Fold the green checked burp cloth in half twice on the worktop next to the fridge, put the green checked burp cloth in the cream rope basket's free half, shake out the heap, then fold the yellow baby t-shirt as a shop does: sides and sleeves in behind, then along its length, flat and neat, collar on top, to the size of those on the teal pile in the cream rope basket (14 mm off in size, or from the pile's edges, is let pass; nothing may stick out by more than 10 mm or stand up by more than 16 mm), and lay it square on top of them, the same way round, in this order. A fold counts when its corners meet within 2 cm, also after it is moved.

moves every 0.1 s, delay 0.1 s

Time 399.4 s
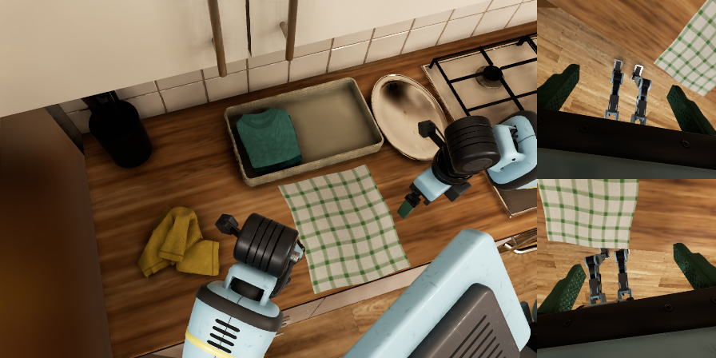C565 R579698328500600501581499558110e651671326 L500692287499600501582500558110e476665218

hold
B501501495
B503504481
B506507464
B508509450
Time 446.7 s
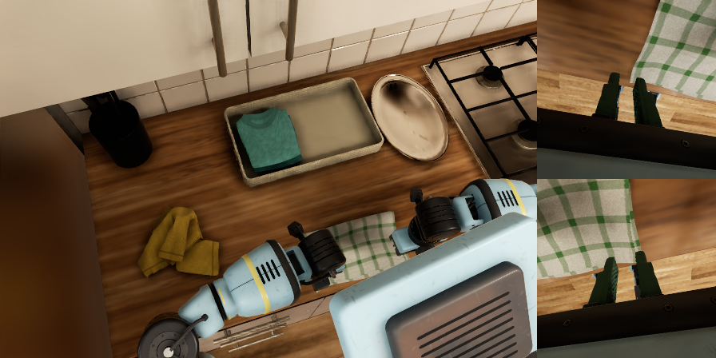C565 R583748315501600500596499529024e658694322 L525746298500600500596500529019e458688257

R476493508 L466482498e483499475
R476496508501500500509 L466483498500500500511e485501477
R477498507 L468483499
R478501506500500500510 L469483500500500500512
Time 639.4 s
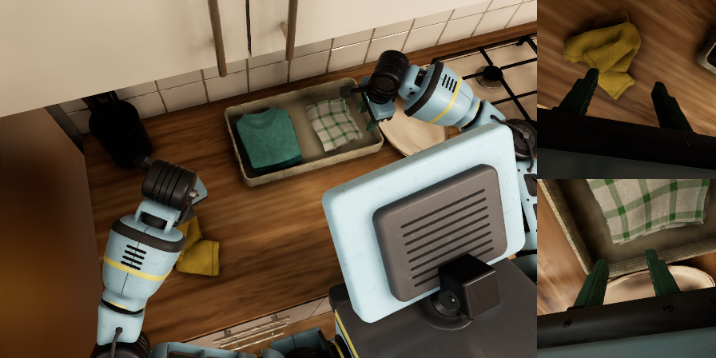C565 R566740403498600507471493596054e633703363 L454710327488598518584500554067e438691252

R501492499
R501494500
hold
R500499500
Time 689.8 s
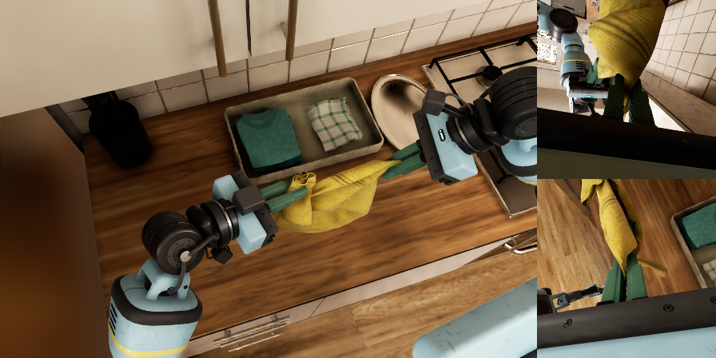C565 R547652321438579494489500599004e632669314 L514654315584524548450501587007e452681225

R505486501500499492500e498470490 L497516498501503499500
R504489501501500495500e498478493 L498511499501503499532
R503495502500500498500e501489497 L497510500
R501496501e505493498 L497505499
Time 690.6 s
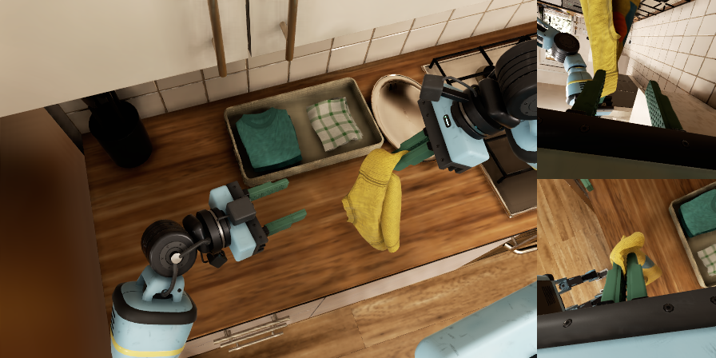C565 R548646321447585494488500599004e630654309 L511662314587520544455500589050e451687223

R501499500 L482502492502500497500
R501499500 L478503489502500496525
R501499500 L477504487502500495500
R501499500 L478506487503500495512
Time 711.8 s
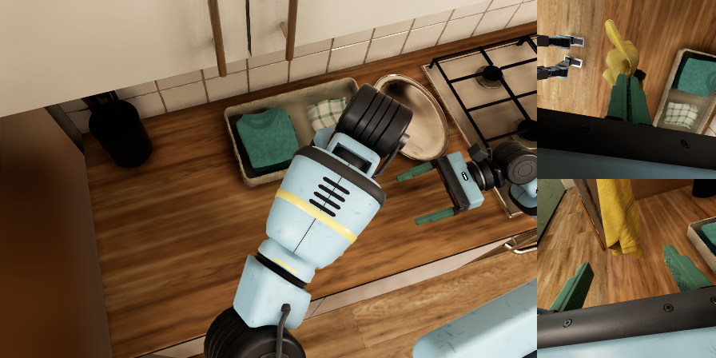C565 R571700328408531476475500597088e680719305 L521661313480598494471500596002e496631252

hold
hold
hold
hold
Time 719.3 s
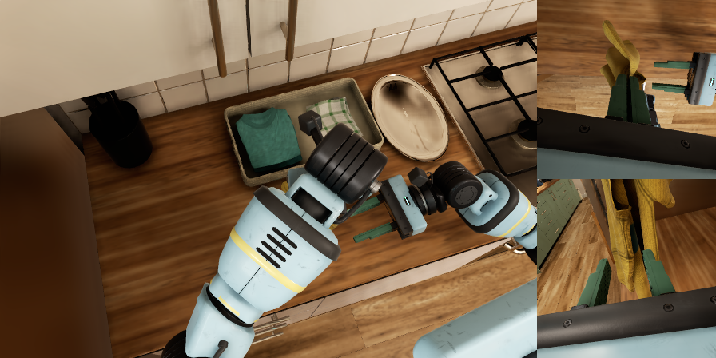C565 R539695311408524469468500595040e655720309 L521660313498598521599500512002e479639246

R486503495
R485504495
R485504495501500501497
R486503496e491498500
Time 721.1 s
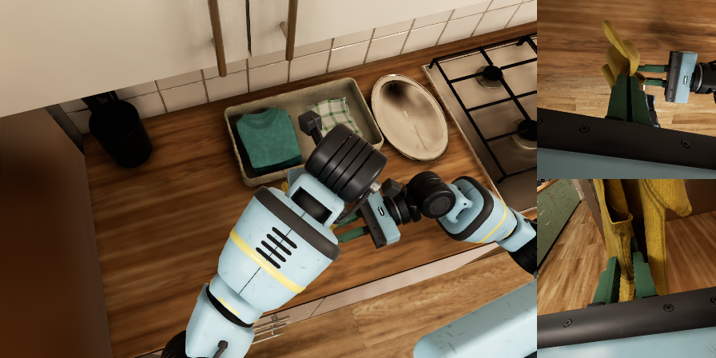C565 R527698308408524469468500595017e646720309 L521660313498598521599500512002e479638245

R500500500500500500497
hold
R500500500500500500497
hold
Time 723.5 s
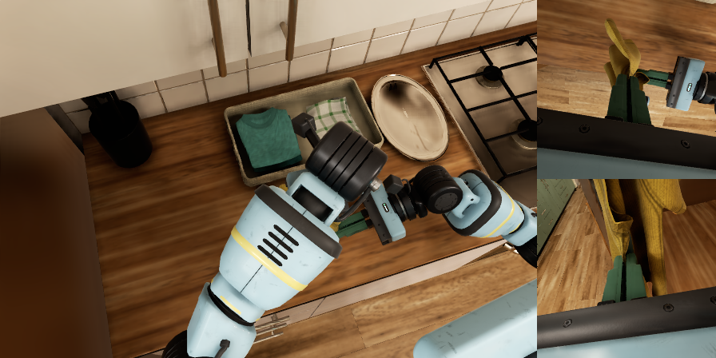C565 R531697309411533470468500595003e647714312 L520660313496598519597499526002e480637245

R509496504503501491500 L498501498499488500500
R509495504503500491500 L498501498498488499500
R509495504503500491500 L498501499498487499500
R509494503503500491500 L498501499499487499500
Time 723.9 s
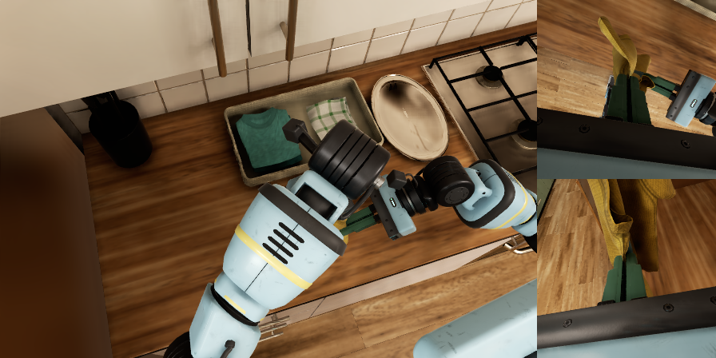C565 R535695310416546472469500595003e648706314 L520661312494599516590499543002e481636245

R509494503502500491500 L499501498499487499500
R509494503503500491500 L498501498498487499500
R508494503503500491500 L498501498498487500500
R508493503503500491500 L498501498499487500500
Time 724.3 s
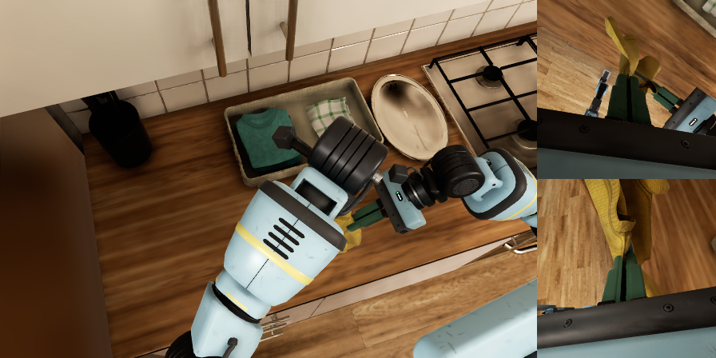C565 R539693312423559475469500595003e648698316 L519661311492599512579499561002e482636245

R508493503503500491500 L499501498499487499500
R508493503503500491500 L498502498498487499500
R508493503503500491500 L498502498498487499500
R507492503503500491500 L499501498499487499500e502496498
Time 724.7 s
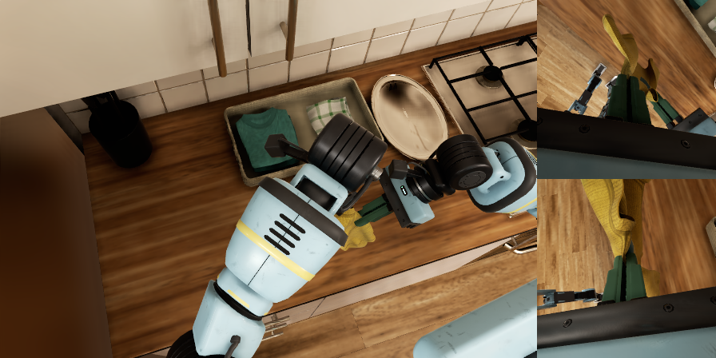C565 R542690313432570478469500595003e647690317 L518662310491599508566500575002e483635246

R507492503503501491500 L499501498499488499500
R507492502503501490500 L499501498499488499500
R507491502503500490500 L498501498500487499500
R507491503503500490500 L498501498500487499500
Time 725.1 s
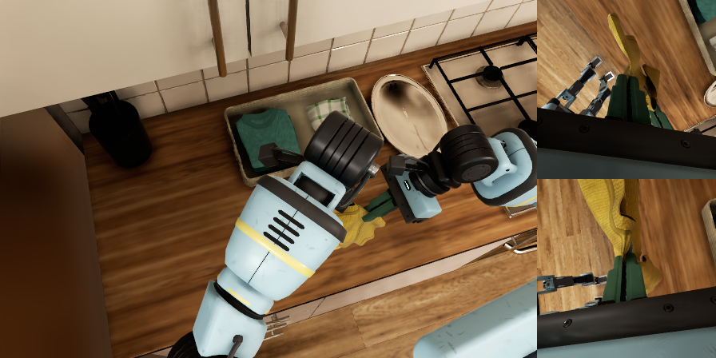C565 R545687314442580482470500595003e644682317 L518662309492600505550500586002e483634245

R507491503503500490500 L499501498500487498500
R507490503503500490500 L499501499500487498500
R507489503503500490500e492477496 L499501499500487499500
R507489502503500490500 L499502498499487499500
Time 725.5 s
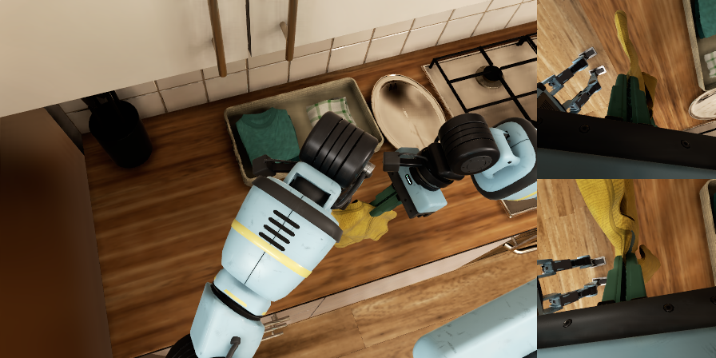C565 R549682316455588486470500595003e640673316 L517663309493600503532499595002e483634245

R507489502503500490500 L499502498499487498500e500497497
R506488502503500491500 L498501498500487498500
R506488502503500491500 L498501498500487499500
R507488503503501490500e490479492 L499502498500487499500
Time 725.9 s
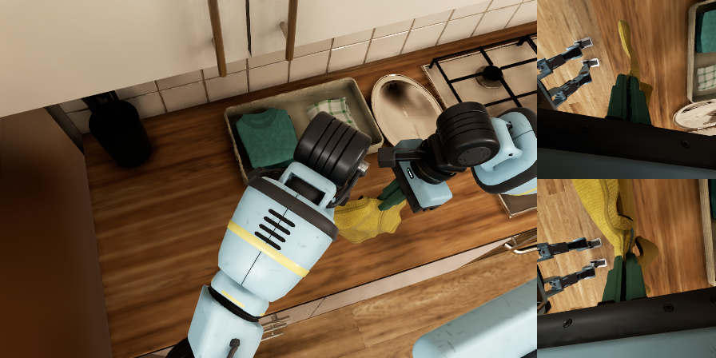C565 R551677317469594490470500595003e636664314 L516663308495600502513499599002e482633243

R506487503503501490500e492472489 L499501499500487498500
R506486502503500490500e492471487 L499502498500488498500
R506486502503500490500e491473486 L499502498500488499500
R505487502503500490500e490476485 L499502498500487499500
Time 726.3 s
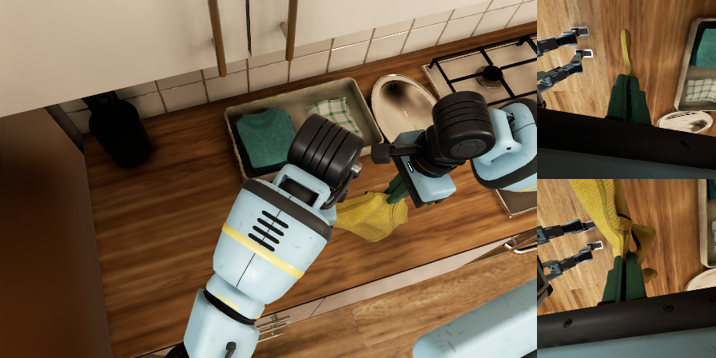C565 R554672318483598494471501596003e632653309 L516664307497600501493499600002e481633242

R505488503503500491500e489479486 L499502499499488499500
R504488502503500493500e490483488 L499500499500490499500
R503492501502500494500e492488490 L499502499500493499500
R502493501502500496500e495490492 L499500499500495499500e500498498
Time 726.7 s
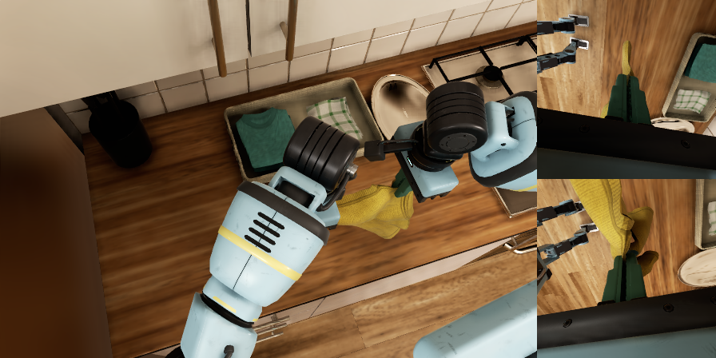C565 R556667319497600499471500596003e627644303 L515665307499600500476500597002e481632241

Re498495496
hold
hold
R501500500
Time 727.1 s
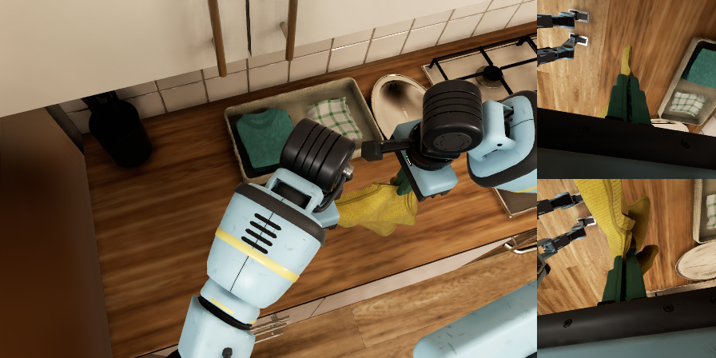C565 R557665319500600500471500596003e625641301 L515665306500600500472500596002e481632241

hold
hold
hold
hold
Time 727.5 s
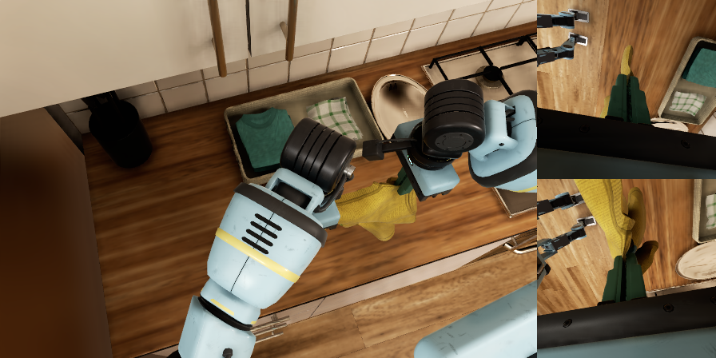C565 R557665319500600500471500596003e626641301 L515665306500600500472500596002e481632241

hold
hold
hold
hold
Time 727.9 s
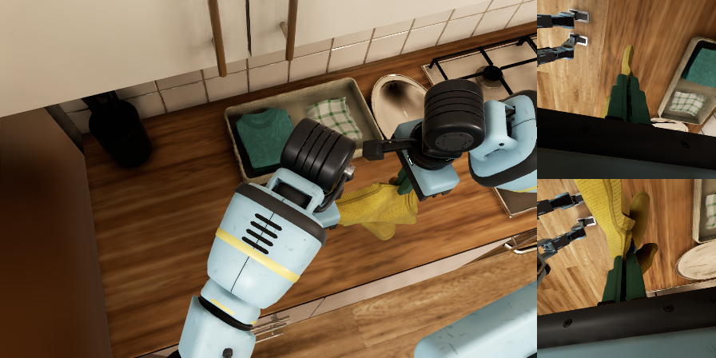C565 R557665319500600500471500596003e626641301 L515665306500600500472500596002e481632241

hold
hold
hold
hold
hold
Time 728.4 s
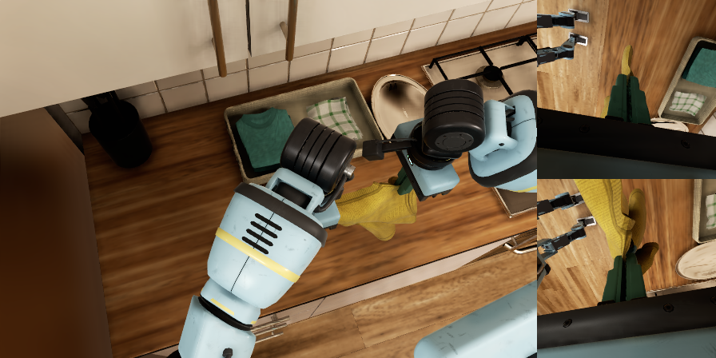C565 R557665319500600500471500596003e626641301 L515665306500600500472500596002e481632241

hold
hold
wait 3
R497489509e489491490 L497489509
R494477519e475484478 L494477519
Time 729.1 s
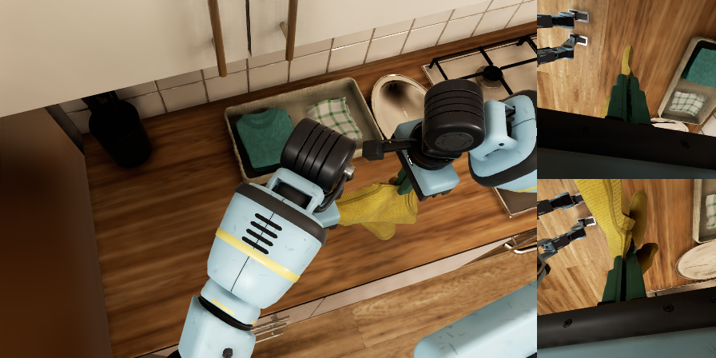C565 R557665319500600500471500596003e626641301 L515665306500600500472500596002e481632241

Re483487483 L496485512
R502507495 L501509495
R506524483 L505525483
R507530479 L507529479
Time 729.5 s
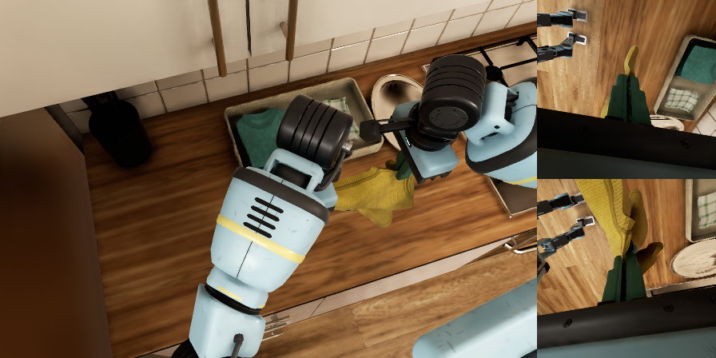C565 R555660323500600500471500596003e622636297 L514660311500600500472500596002e484631243

R506529479499500500500e523506512 L506528479
R506529479e519504509 L506529479
R503514489 L503514489
R499492505 L498492506
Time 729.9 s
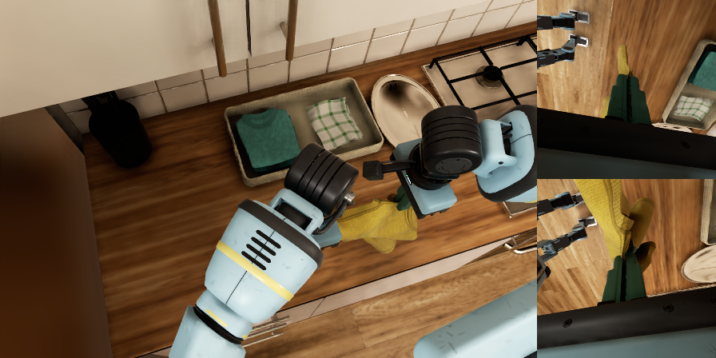C565 R558674313500600500471500596003e632639302 L517674301500600500472500596002e475635237

R495477517 L495477517
R494475520 L494475519
R495475519 L494476518
R495474518 L494475518
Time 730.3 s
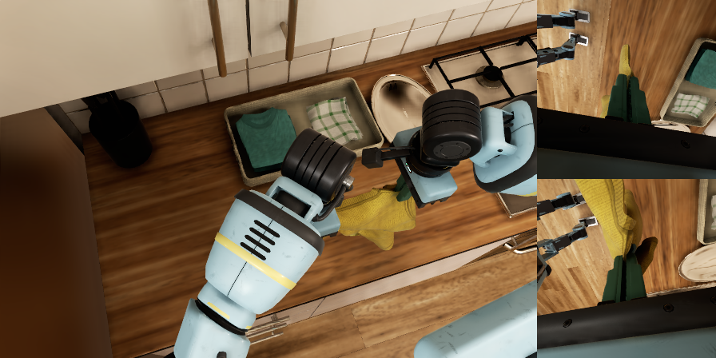C565 R557667318500600499471501596003e627638300 L515667306500600500472500596002e479633240

R495475518 L494475518
R497485511 L496485511
R501505497 L501506497
R504520486e526500513 L505520485
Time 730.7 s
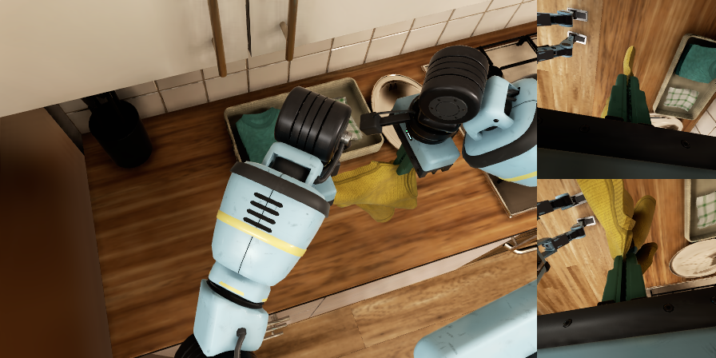C565 R555658325500600499471501596003e617637294 L513658312500600500472500596002e486631246

R506525481 L506524481e482504485
R506525481 L506525480
R505524481 L505524481
R506526481 L505526482
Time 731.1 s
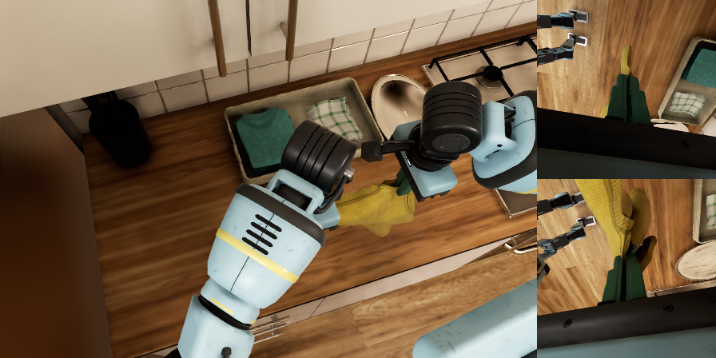C565 R557667318500600501471500596003e628637300 L516667305500600500472500596002e479633240

R505519486 L504519487
R500499501 L500499500
R496482514 L496481513
R494475519 L494475519
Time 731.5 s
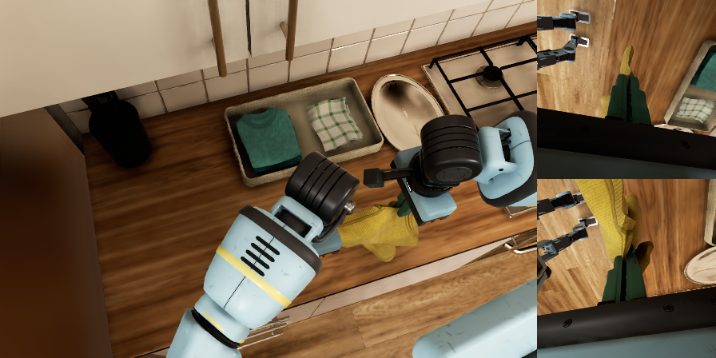C565 R559674313500600500471500596003e632639303 L517674301500600500472500596002e475636238

R495475519 L494476519
R495475518 L494475518
R495474518 L494475518
R495478515 L495479515e519492511
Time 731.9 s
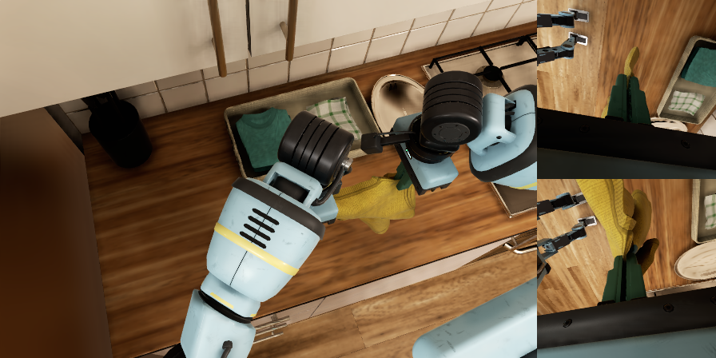C565 R556663322500600499471501596003e623638298 L514663309500600500472500596002e482633243

R499497503 L499497503e505495499
R503516490e522499511 L503515489e488502490
R506525484 L505525482
R506524481 L506524482
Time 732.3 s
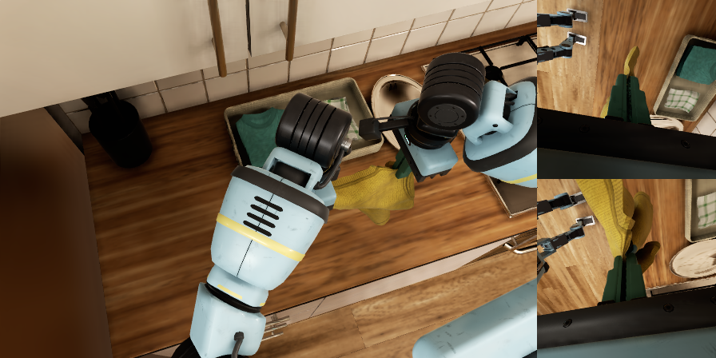C565 R555661323501600500471500596003e621637296 L514661310500600500472500596002e484632244

R506525481 L505525482
R506525482 L505525482
R504516488 L504516488
R498489505 L498489505
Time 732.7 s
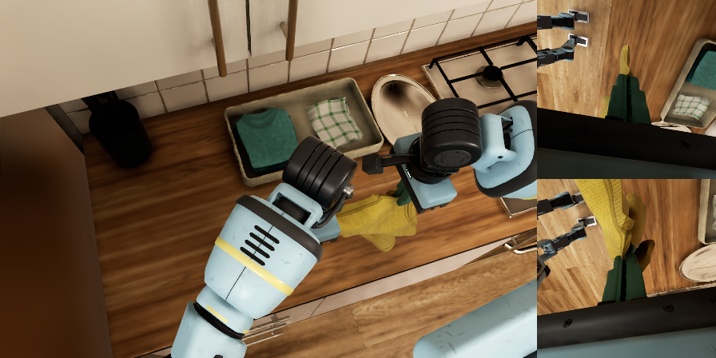C565 R558672315500600500471500596003e631639302 L516672302500600500472500596002e476635239

R495470518e480490487 L495470518
R496478513 L496478514
hold
hold
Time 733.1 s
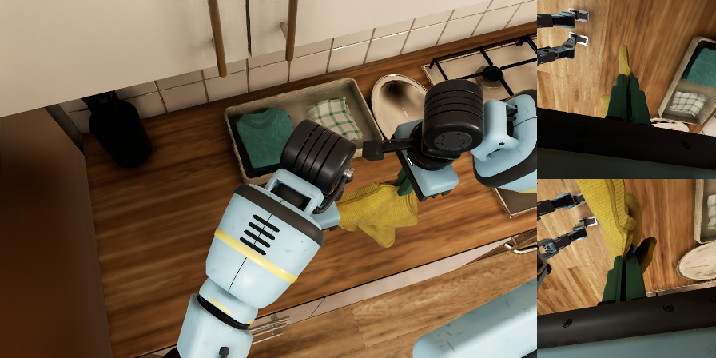C565 R557665319500600499471501596003e626637299 L515665306500600500472500596002e480634241

R500499500
hold
hold
hold
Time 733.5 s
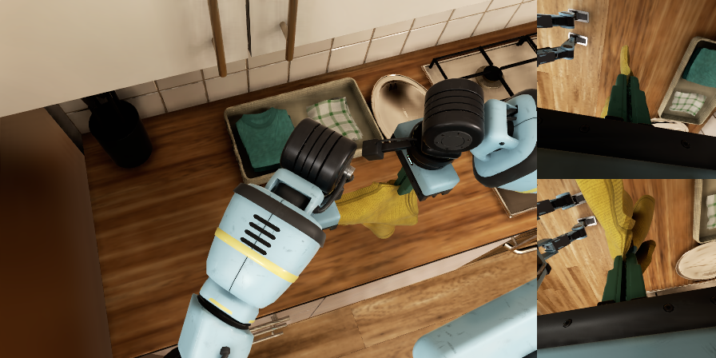C565 R557665319500600500471500596003e626637299 L515665306500600500472500596002e480634241

hold
hold
hold
hold
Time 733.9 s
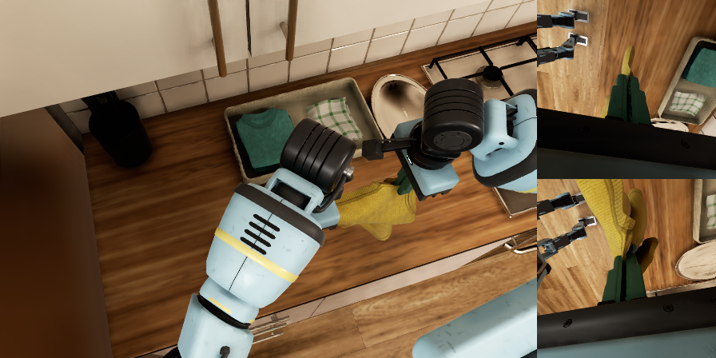C565 R557665319500600500471500596003e626637299 L515665306500600500472500596002e480634241

hold
hold
hold
hold
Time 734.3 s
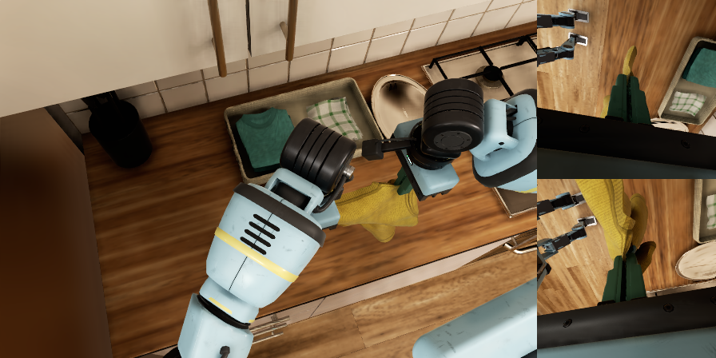C565 R557665319500600500471500596003e626637299 L515665306500600500472500596002e480634241

hold
hold
hold
hold
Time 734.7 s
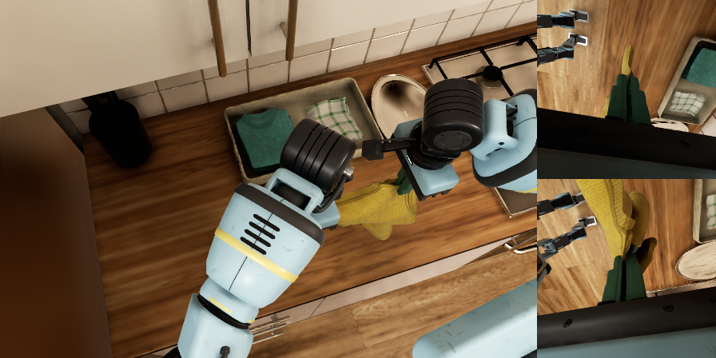C565 R557665319500600500471500596003e626637299 L515665306500600500472500596002e480634241

hold
hold
hold
hold
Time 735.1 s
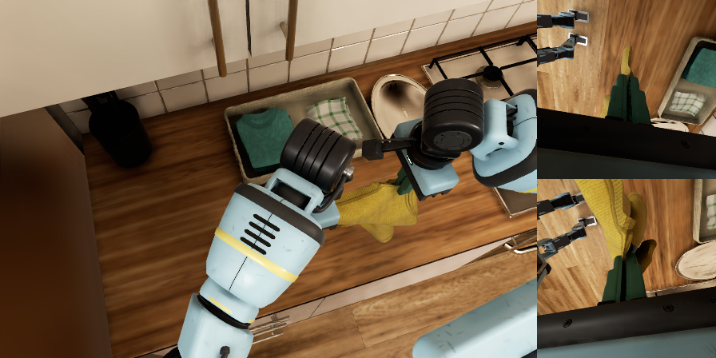C565 R557665319500600500471500596003e626637299 L515665306500600500472500596002e480634241

hold
hold
hold
hold
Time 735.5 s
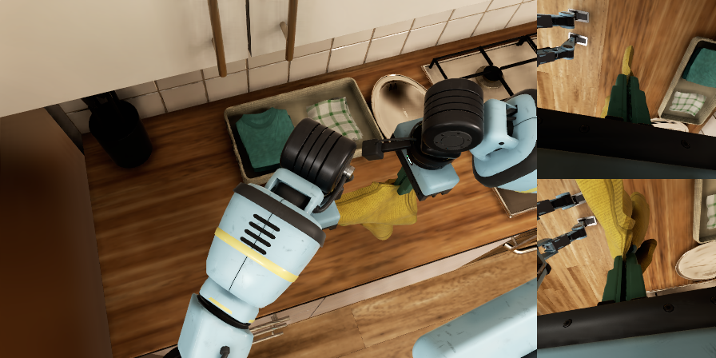C565 R557665319500600500471500596003e626637299 L515665306500600500472500596002e480634241

hold
hold
hold
hold
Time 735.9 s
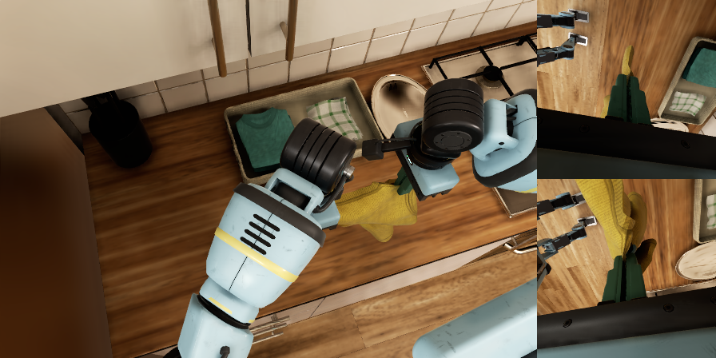C565 R557665319500600500471500596003e626637299 L515665306500600500472500596002e480634241

hold
hold
hold
hold
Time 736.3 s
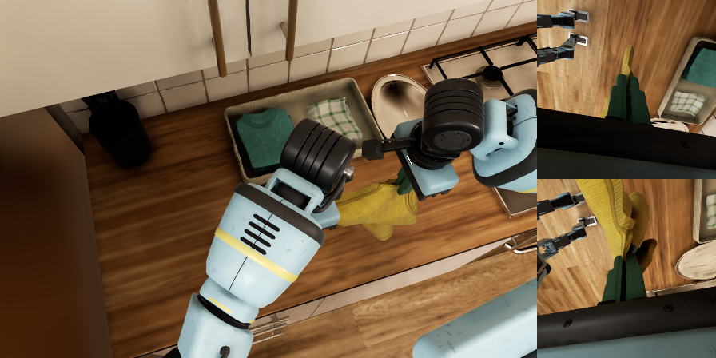C565 R557665319500600500471500596003e626637299 L515665306500600500472500596002e480634241

hold
R504502497500504500500 L503501496500496500500e501495496
R508504492500508500500 L507503492500492500500
R512505488500511500500 L512505488500488500500
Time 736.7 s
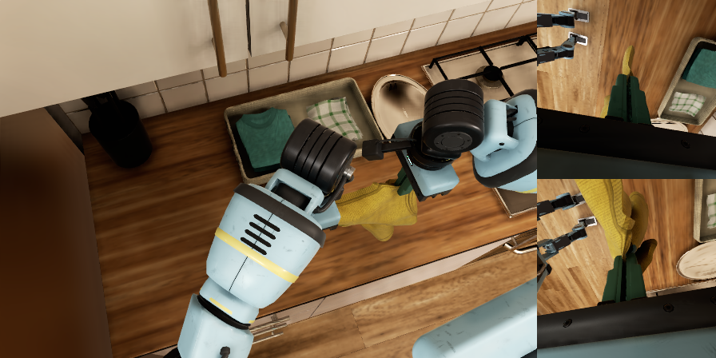C565 R557665318500600500473500596003e627637299 L516666306500600500470500595002e480633241

R514507485500514500500 L515508486500485500500
R514508484500515500500 L516507485500484500500
R514508484500516500500 L515507484500485500500
R515507484499516500500 L515507485500485500500
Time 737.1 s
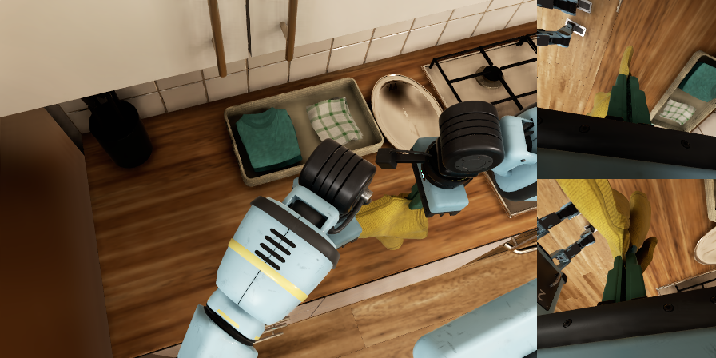C565 R563668312500600501493499600003e636636301 L522668300500600500450500587002e479631237

R515507485499515500500e519494499 L515507485500484500500
R515507485500515499500e518493497 L515507485499484500500
R514507484500515500500e517495498 L515508485499484500500
R514508484500515500500e517495498 L516508485500485500500e499501499
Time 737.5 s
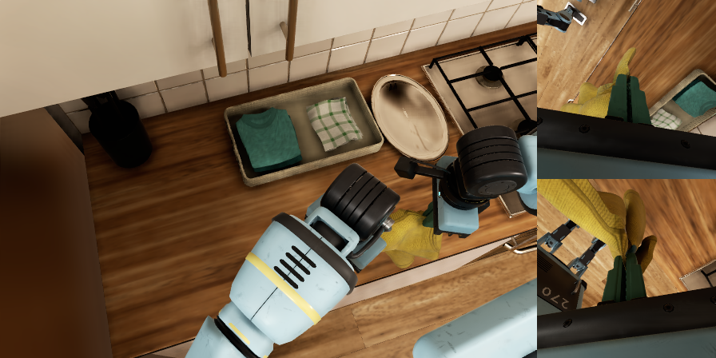C565 R569672305500600500516500599003e645634301 L528672293500600500431500573002e479629234

R514507485500515500500e516495497 L515507485500485500500e496505503
R512506487500514500500e514495497 L513506486500486500500e497505503
R511505488499512500500e512496497 L511505489500488500500e499501501
R509505491499510499500 L509505491500491500500e501501502
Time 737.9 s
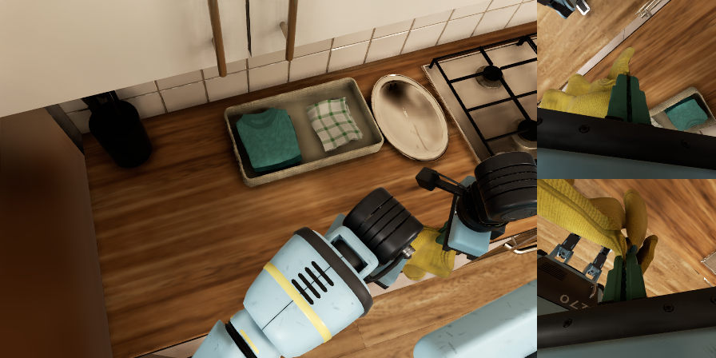C565 R575675299500600501538499593003e652632300 L535675287500600500417500556002e479629234

R506502494500507500500 L506503494500494500500e500502502
L503502497500496500500
R501500499
R500500500
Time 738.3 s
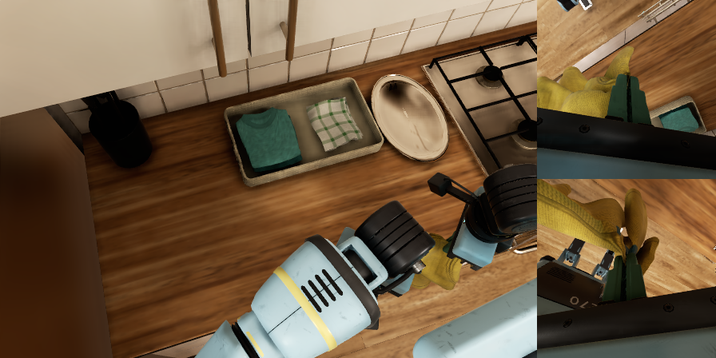C565 R578676296500600500547500588003e655631299 L538676284500600500412500547002e478630235

hold
hold
hold
hold
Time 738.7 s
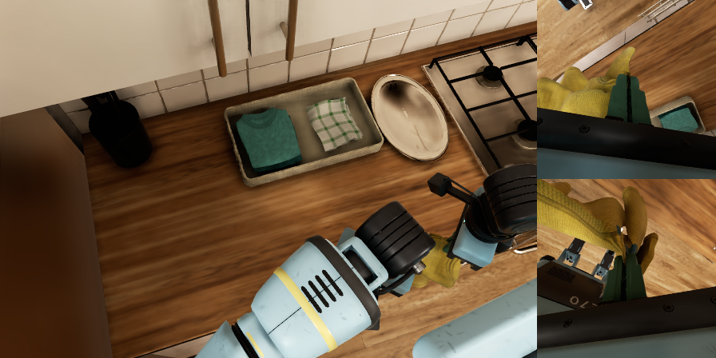C565 R578677296500600500547500588003e655631299 L538676284500600501412500547002e478630235

hold
hold
hold
hold
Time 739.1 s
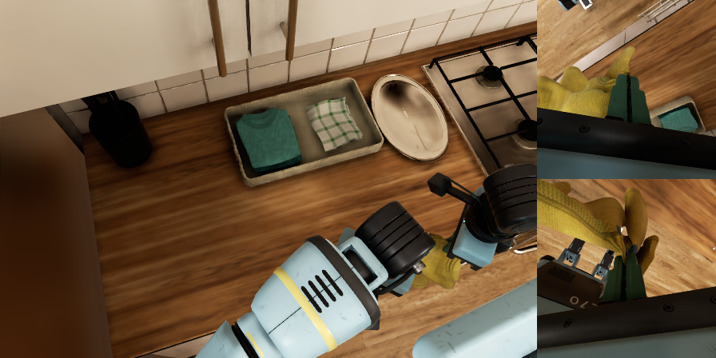C565 R578677296500600500547500588003e655631299 L538676284500600500412500547002e478630235

hold
hold
hold
hold
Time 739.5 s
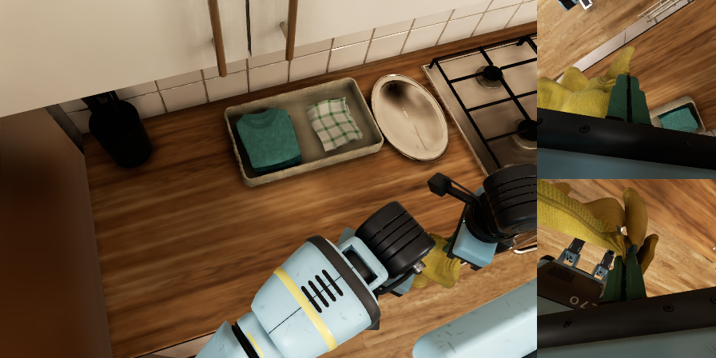C565 R578677296500600500547500588003e655631299 L538676284500600500412500547002e478630235

hold
hold
Re499506505
Re497513510
Re497512509
